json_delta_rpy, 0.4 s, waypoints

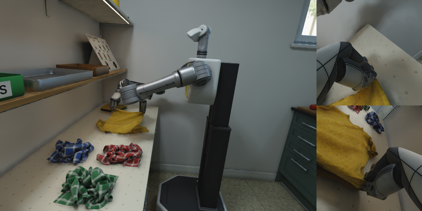R 702 -193 863, 15 11 -98, 12 98 13, 0, tips 18 44 133, 25 55 136, 6 53 135, -11 51 131. L 453 -185 868, 1 -7 -100, 3 100 -7, 0, tips 19 -54 131, 25 -59 137, 6 -56 136, -11 -51 132. Base. Camera 216 1201 1313, 8 -96 -26, -99 -10 7

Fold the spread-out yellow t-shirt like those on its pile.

{"right": {"position": {"x": -1.3, "y": 0.1, "z": 27.9}, "rotation": {"roll": 4.5, "pitch": -7.2, "yaw": -1.8}, "thumb": {"thumb_x": 4.0, "thumb_y": 34.9, "thumb_z": -19.1}, "index": {"index_x": -5.7, "index_y": -23.6, "index_z": -11.8}, "middle": {"middle_x": -0.6, "middle_y": -9.8, "middle_z": -5.3}, "ring": {"ring_x": 0.0, "ring_y": 0.2, "ring_z": 0.1}}, "left": {"position": {"x": 0.1, "y": 0.8, "z": 25.6}, "rotation": {"roll": -2.8, "pitch": 0.3, "yaw": 0.4}, "thumb": {"thumb_x": 3.0, "thumb_y": -25.5, "thumb_z": -15.9}, "index": {"index_x": -5.0, "index_y": 25.8, "index_z": -12.6}, "middle": {"middle_x": 0.0, "middle_y": 11.5, "middle_z": -6.3}, "ring": {"ring_x": 0.0, "ring_y": -0.4, "ring_z": 0.0}}, "base": {"forward": 0.1, "left": 0.0, "turn_left": 0.0}}
